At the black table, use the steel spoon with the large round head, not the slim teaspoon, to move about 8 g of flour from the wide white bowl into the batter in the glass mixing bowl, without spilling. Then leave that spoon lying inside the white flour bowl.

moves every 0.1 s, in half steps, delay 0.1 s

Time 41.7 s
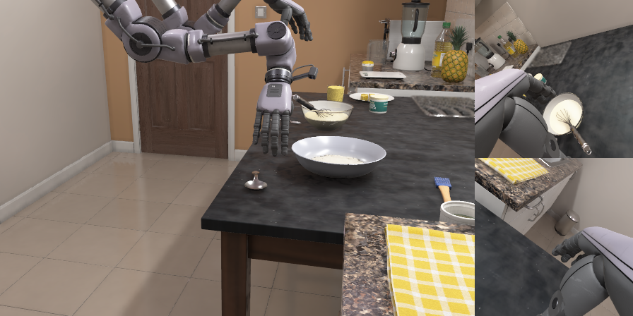C519 R527583513503600500481500402096t515488623i526605624m505606625r484606622l460602603e447526537 L545533628509600498417507444096t515512623i526395624m505394625r484394622l460398603e461534649

hold
B500497496
B502491484
B503482469
B504474455
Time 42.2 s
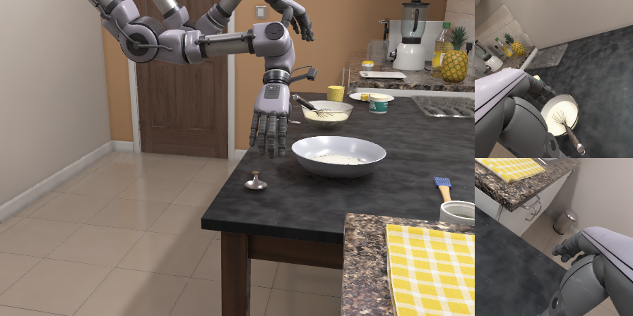C519 R525583507503600500478500402096t515488623i526605624m505606625r484606622l460602603e446526535 L546533621509600498415507447096t515512623i526395624m505394625r484394622l460398603e462534646

B505467444
B506462436
B506459431
B505458428
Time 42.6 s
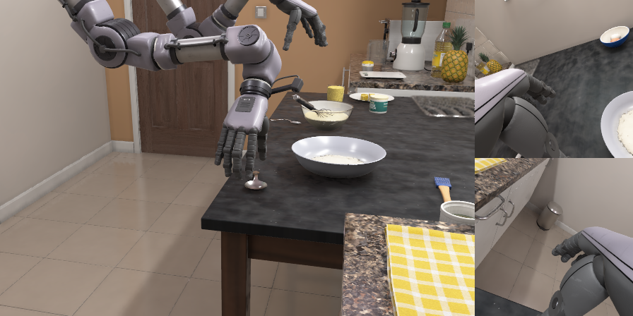C519 R507583470503600499461500408096t515488623i526605624m505606625r484606622l460602603e435526513 L548533579508600497407507463096t515512623i526395624m505394625r484394622l460398603e469534620

B505460430
B505464437
B504469447
B503476459
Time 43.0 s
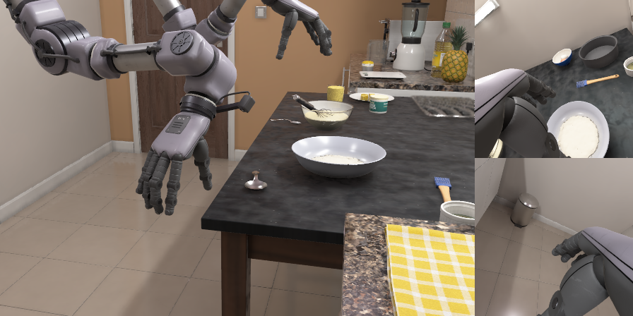C519 R477582432503600498443500418096t515488623i526605624m505606625r484606622l460602603e415526488 L539533530507600495402506482096t515512623i526395624m505394625r484394622l460398603e471534586

B502484472
B501493487
hold
hold
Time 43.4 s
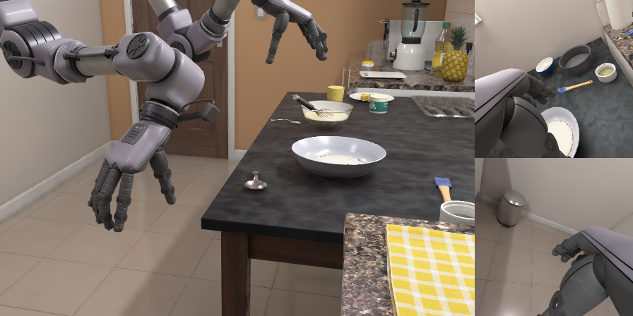C519 R465582420503600498438500422096t515488623i526605624m505606625r484606622l460602603e405526479 L534533514507600494401506489096t515512623i526395624m505394625r484394622l460398603e469534571

hold
hold
hold
hold
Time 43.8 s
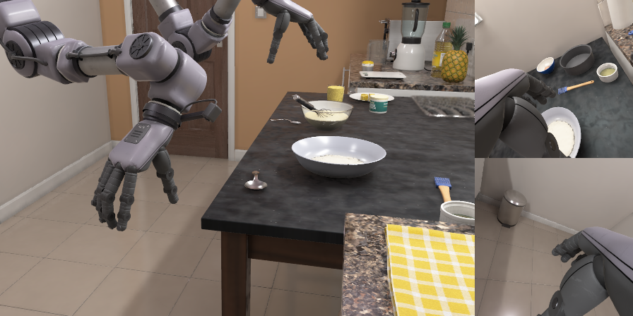C519 R465583421503600498438500422096t515488623i526605624m505606625r484606622l460602603e405526480 L534533515507600494401507489096t515512623i526395624m505394625r484394622l460398603e470534572

hold
Lm500513500r500505501
Lm500539491r502528499l503515506
Lm500557468r505560477l510546501
Li500501500m500547453r504559452l513562477
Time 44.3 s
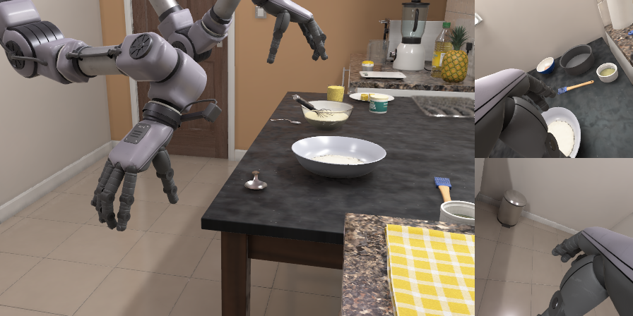C519 R465583421503600498438500422096t515488623i526605624m505606625r484606622l460602603e405526480 L534533515507600494401506489089t515512623i526395624m505421622r486412622l462406607e470534572

Lm500524459r502534451l509547453
Lr500509467
Lm500501493
Lr500500494l500500494
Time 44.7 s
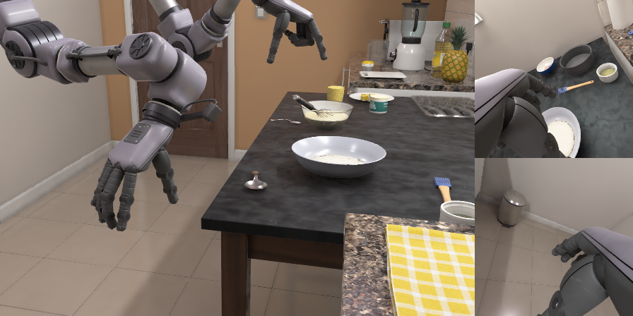C519 R465583421503600498438500422096t515488623i526605624m505606625r484606622l460602603e405526480 L534533515507600494401506489071t515512623i526396625m505457575r489460570l473463565e470534572

Ll500499496
L503502501499498498500
L509506505498492494500
L515512509496486491500
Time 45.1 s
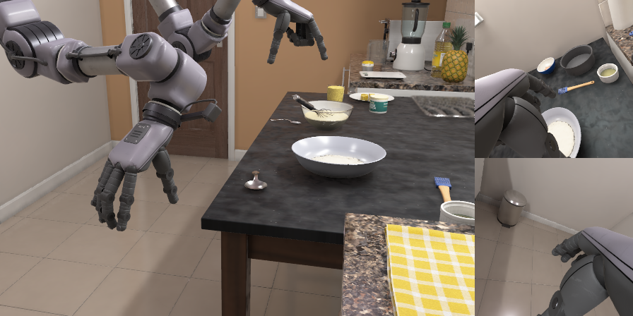C519 R465583421503600498438500422096t515488623i526605624m505606625r484606622l460602603e405526480 L535533515508599494401507488071t515512623i526396624m505457574r489460566l473462560e470534572

L521516513494480487500
L528520519492476482500
L531524526492472475500
L533524531490468472500
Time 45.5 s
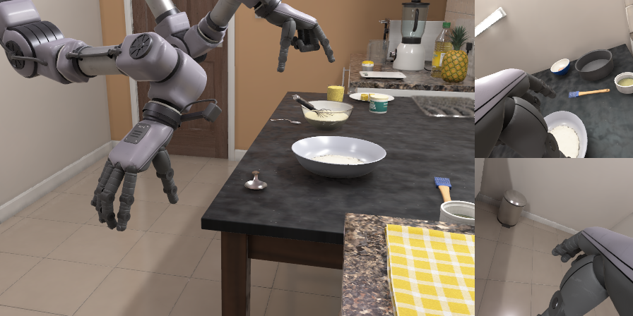C519 R465583421503600498438500422096t515488623i526605624m505606625r484606622l460602603e405526480 L540537518521597491406517471071t515512623i526396624m505457574r489460566l473462559e466536574

L533524536489466465500
L533524540489468459500
L528520545488472453500
L522516547489476448500
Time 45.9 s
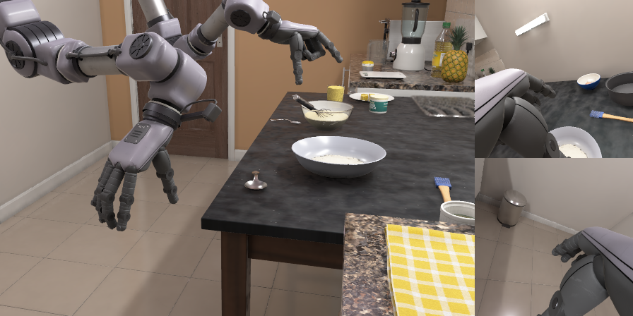C519 R465583421503600498438500422096t515488623i526605624m505606625r484606622l460602603e405526480 L549542526548587491423537448071t515512623i526396624m505457574r489460566l473462559e458540577

L515510546487484445500
L508500538488494442500
L500488526491504439500
L492476512493516438500
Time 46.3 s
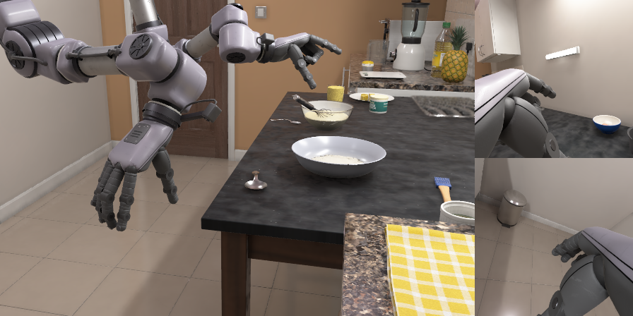C519 R465583421503600498438500422096t515488623i526605624m505606625r484606622l460602603e405526480 L553542536580559490449559437071t515512623i526396624m505457574r489460566l473462559e446545583

L484464494496528441500
L476458475501540447500
L467464458505550456500
L456480447509558466500
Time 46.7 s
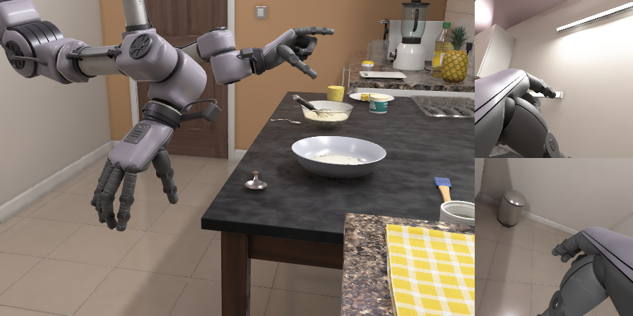C519 R465583421503600498438500422096t515488623i526605624m505606625r484606622l460602603e405526480 L549532532592522467463576447071t515512623i526396624m505457574r489460566l473462559e435547589

L447502442515562478500
L438528442521564493500
L435552450527558508500
L434574463531552522500e466498523
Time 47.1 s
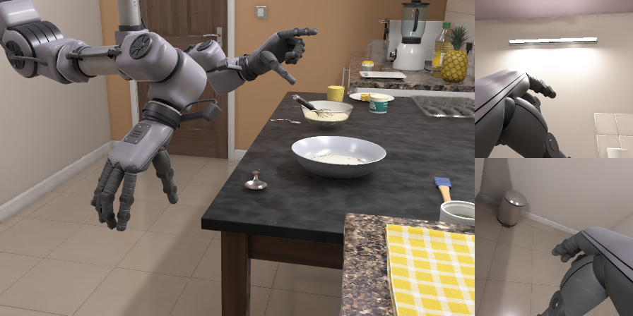C519 R465583421503600498438500422096t515488623i526605624m505606625r484606622l460602603e405526480 L536535518570519431454586477071t515512623i526396624m505457574r489460566l473462559e427547594

L437588479535546531500e466496521
L439602496539536540500
L444604516539522544500
L449604533540512548500
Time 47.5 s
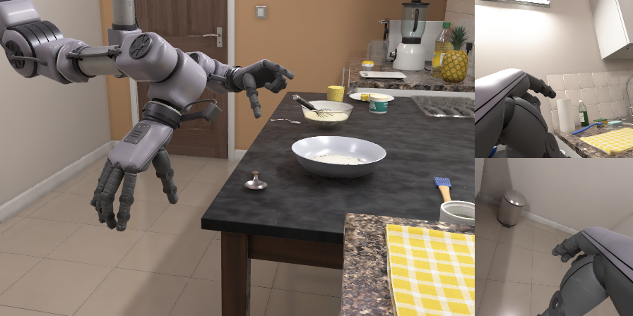C519 R465583421503600498438500422096t515488623i526605624m505606625r484606622l460602603e405526480 L521557514538553424432572517071t515512623i526396624m505457574r489460566l473462559e420546599

L453600548542502547500
L461588562540490544500
L463580570539482540500
L467570575537478534500
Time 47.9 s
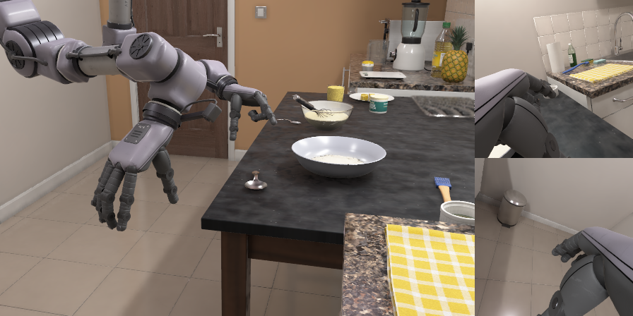C519 R465583421503600498438500422096t515488623i526605624m505606625r484606622l460602603e405526480 L510580527515582445412536532071t515512623i526396624m505457574r489460566l473462559e414545603

L473554575532476530500
L476542571530474524500
L480530565527474517500
L483522557523476512500
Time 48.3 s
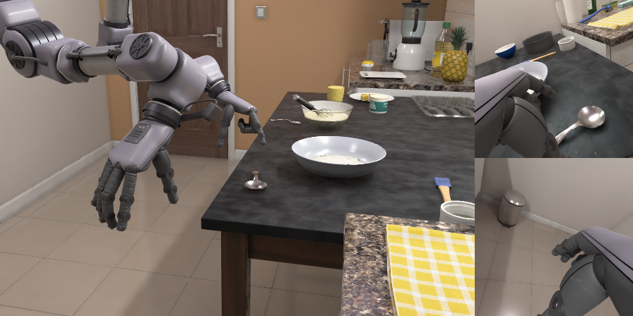C519 R465583421503600498438500422096t515488623i526605624m505606625r484606622l460602603e405526480 L504592544504595468403511520071t515512623i526396624m505457574r489460566l473462559e409543607

L488516549519478509500
L492510536516484506500
L493506525511488504500
L496504515
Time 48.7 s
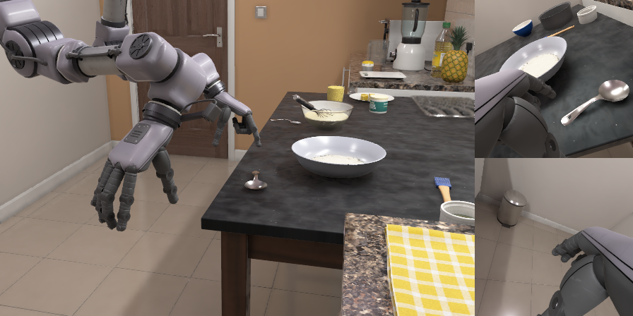C519 R465583421503600498438500422096t515488623i526605624m505606625r484606622l460602603e405526480 L501595555502598481400503506071t515512623i526396624m505457574r489460566l473462559e407543608

hold
hold
hold
L504502498t500498500i499506501
L507506497t500495501i499509501
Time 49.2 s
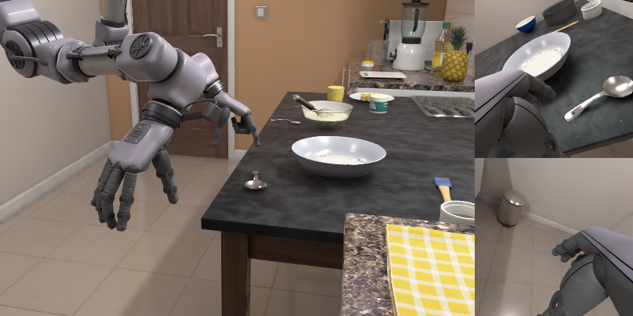C519 R465583421503600498438500422096t515488623i526605624m505606625r484606622l460602603e405526480 L501595556501598482400502504071t515512623i526396624m505457574r489460566l473462559e406542609

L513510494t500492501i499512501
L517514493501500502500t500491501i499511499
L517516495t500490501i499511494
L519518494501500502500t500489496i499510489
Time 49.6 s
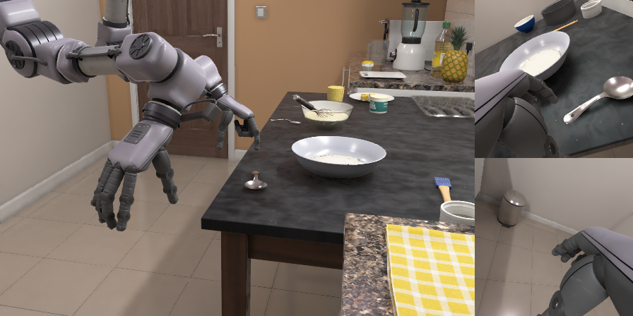C519 R465583421503600498438500422096t515488623i526605624m505606625r484606622l460602603e405526480 L503597555501598483400501504057t515504624i525409625m505457574r489460566l473462559e409543608

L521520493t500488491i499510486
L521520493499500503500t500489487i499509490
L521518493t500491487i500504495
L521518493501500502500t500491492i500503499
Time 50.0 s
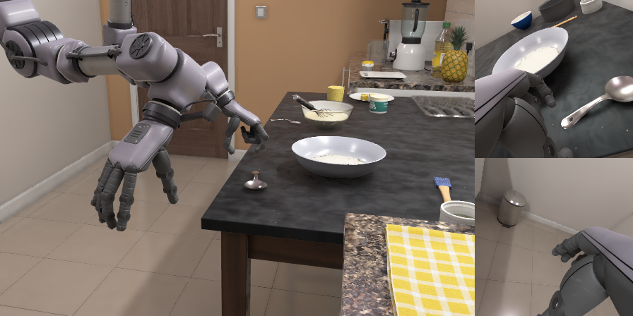C519 R465583421503600498438500422096t515488623i526605624m505606625r484606622l460602603e405526480 L508602553499598482400500504034t515489617i524423611m505457574r489460566l473462559e415545606

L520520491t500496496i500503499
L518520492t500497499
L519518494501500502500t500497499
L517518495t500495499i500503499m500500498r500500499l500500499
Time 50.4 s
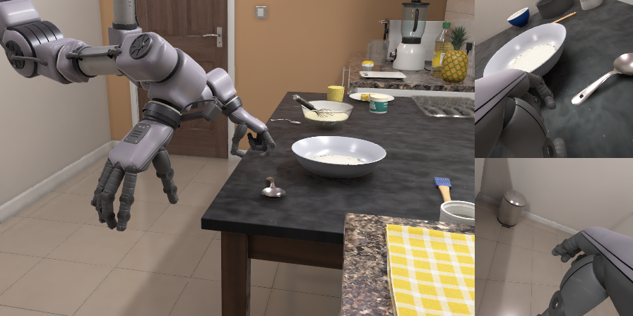C519 R465583421503600498438500422096t515488623i526605624m505606625r484606622l460602603e405526480 L512606552498598483400499504025t516482608i523427609m505457574r489460566l473462559e420546603

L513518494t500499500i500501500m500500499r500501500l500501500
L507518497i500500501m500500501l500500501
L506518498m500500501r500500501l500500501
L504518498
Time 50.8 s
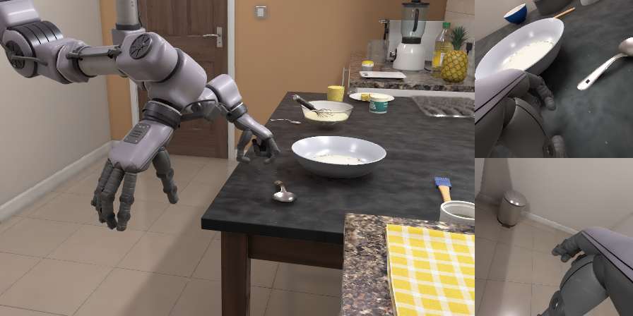C519 R465583421503600498438500422096t515488623i526605624m505606625r484606622l460602603e405526480 L515610551497599483400498504022t515479608i523428609m505457574r489460566l473463559e423546601

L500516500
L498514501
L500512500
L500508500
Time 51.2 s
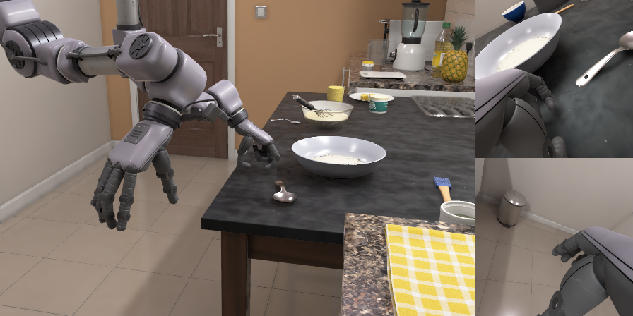C519 R465583421503600498438500422096t515488623i526605624m505606625r484606622l460602603e405526480 L515614551497599483400498504023t515480608i523428610m505457574r489460566l473462560e424546600

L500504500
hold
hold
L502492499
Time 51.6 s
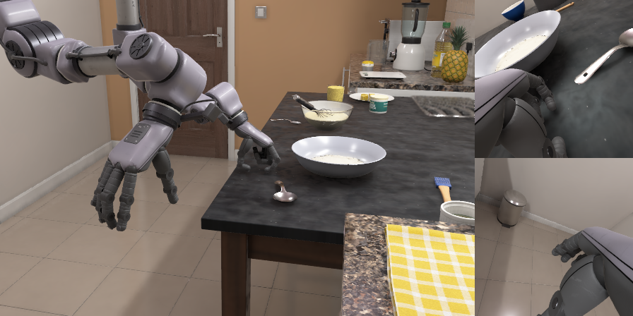C519 R465583421503600498438500422096t515488623i526605624m505606625r484606622l460602603e405526480 L515615551497599483400498504023t515480608i523428610m505457574r489460566l473462560e424546600

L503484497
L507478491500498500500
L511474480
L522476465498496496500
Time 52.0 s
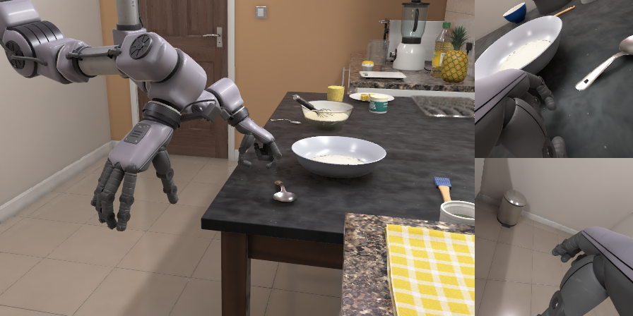C519 R465583421503600498438500422096t515488623i526605624m505606625r484606622l460602603e405526480 L517611549498599483400498503023t515480608i523428610m505457574r489460566l473462560e424546600

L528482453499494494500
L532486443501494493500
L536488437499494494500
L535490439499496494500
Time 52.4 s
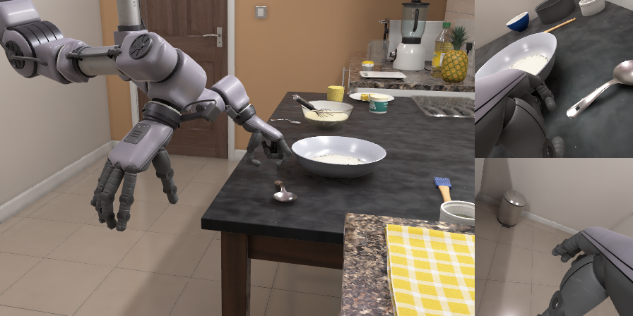C519 R465583421503600498438500422096t515488623i526605624m505606625r484606622l460602603e405526480 L523607538502598483400502499023t515480608i523428610m505457574r489460566l473462560e428547590

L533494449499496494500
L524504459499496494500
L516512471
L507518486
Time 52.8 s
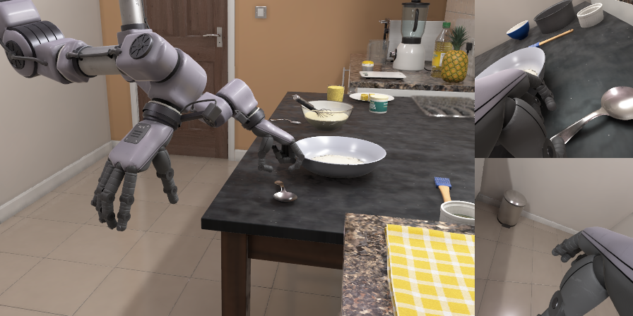C519 R465583421503600498438500422096t515488623i526605624m505606625r484606622l460602603e405526480 L529607528507598483400507496023t515480608i523428610m505457574r489460566l473462560e433546579

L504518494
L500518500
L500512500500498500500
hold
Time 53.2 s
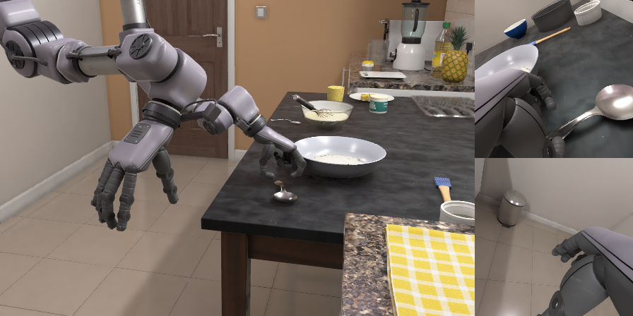C519 R465583421503600498438500422096t515488623i526605624m505606625r484606622l460602603e405526480 L530611526507598483400507496023t515480608i523428610m505457574r489460566l473462560e435546577

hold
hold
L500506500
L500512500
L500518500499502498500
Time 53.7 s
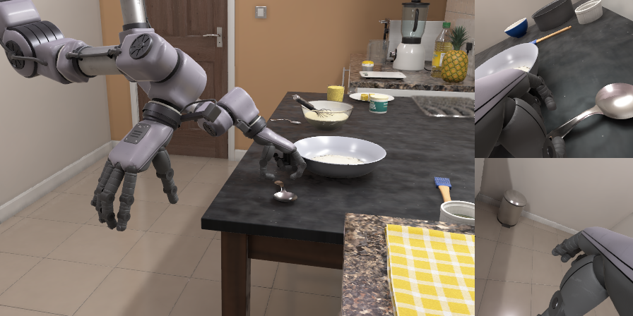C519 R465583421503600498438500422096t515488623i526605624m505606625r484606622l460602603e405526480 L530612526507598483400507496023t515480608i523428610m505457574r489460566l473462560e436546576

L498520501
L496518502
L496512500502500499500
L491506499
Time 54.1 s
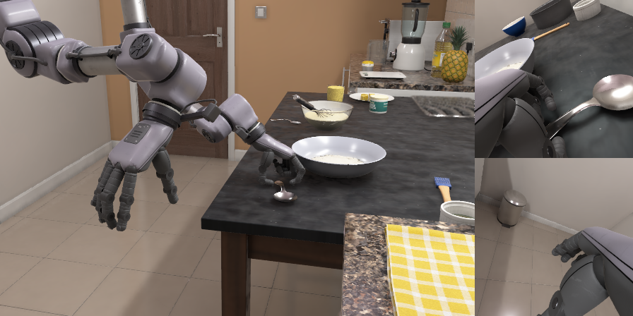C519 R465583421503600498438500422096t515488623i526605624m505606625r484606622l460602603e405526480 L530616526508598483400507496023t515480608i523428610m505457574r489460566l473462560e436546576

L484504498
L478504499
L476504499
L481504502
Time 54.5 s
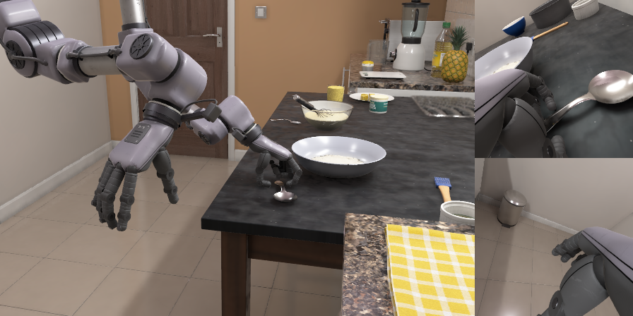C519 R465583421503600498438500422096t515488623i526605624m505606625r484606622l460602603e405526480 L527616526508598483400508496022t516479608i523428610m505457574r489460566l473462560e434546576

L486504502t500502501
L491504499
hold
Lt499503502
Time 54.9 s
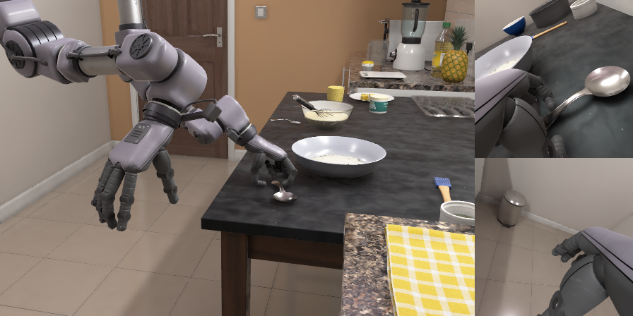C519 R465583421503600498438500422096t515488623i526605624m505606625r484606622l460602603e405526480 L525616526508598483400508496021t516479608i523428610m505457574r489460566l473462560e432546577

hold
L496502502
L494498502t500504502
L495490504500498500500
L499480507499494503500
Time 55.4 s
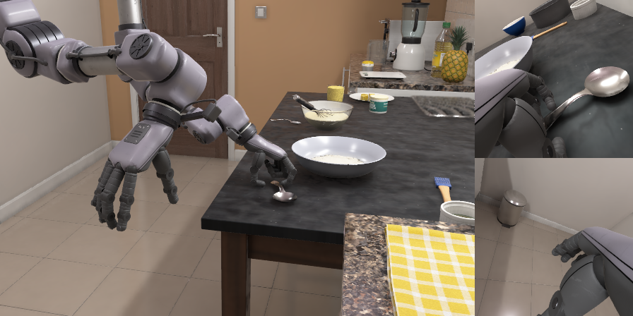C519 R465583421503600498438500422096t515488623i526605624m505606625r484606622l460602603e405526480 L524616526508598483400508496024t515481609i523428610m505457574r489460566l473462560e431546577

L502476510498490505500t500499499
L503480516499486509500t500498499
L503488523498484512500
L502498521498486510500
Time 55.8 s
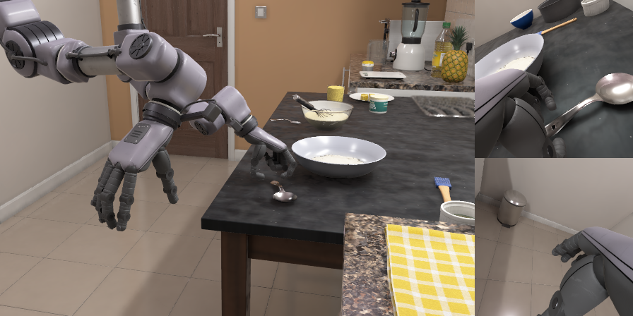C519 R465583421503600498438500422096t515488623i526605624m505606625r484606622l460602603e405526480 L524611529504598483401502488024t515481609i523428610m505457574r489460566l473462560e431547578

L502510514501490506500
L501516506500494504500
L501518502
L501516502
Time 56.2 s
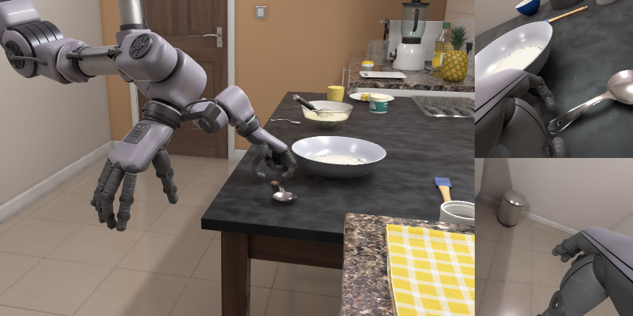C519 R465583421503600498438500422096t515488623i526605624m505606625r484606622l460602603e405526480 L525613532501598482402498481023t515480609i523428610m505457574r489460566l473462560e432546579

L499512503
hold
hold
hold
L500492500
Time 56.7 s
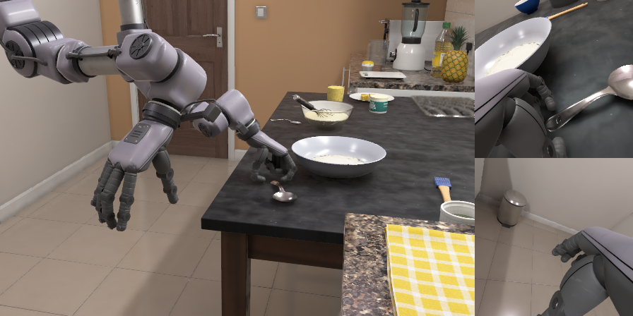C519 R465583421503600498438500422096t515488623i526605624m505606625r484606622l460602603e405526480 L525615532501598482402498481023t515480609i523428610m505457574r489460566l473462560e433546579

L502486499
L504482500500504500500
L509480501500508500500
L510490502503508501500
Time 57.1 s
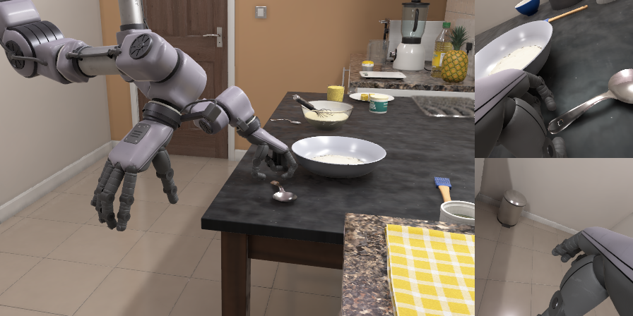C519 R465583421503600498438500422096t515488623i526605624m505606625r484606622l460602603e405526480 L525613532501598482402498482023t515480609i523428610m505457574r489460566l473462560e433547579

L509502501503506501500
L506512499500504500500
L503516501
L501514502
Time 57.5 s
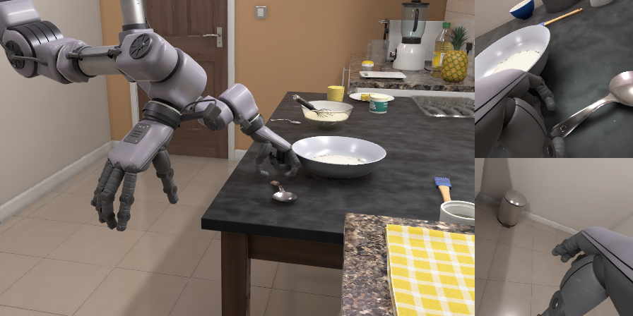C519 R465583421503600498438500422096t515488623i526605624m505606625r484606622l460602603e405526480 L527613532500598483401497487023t515480609i523428610m505457574r489460566l473462560e435546580

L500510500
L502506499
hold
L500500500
